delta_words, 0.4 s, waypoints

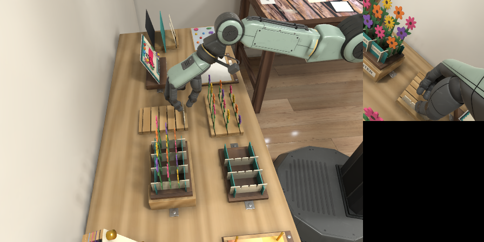R -24 570 571, -5 100 -2, -98 -5 -21, 14, tips 19 40 149, 31 73 150, 8 72 150, -13 48 80. Base. Camera 658, -4 75 66, 100 6 0

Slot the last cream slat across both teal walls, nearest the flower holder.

R left 5 down 20 away 12 cw 8t500500500i501500500m500500500r500500499 B500500500
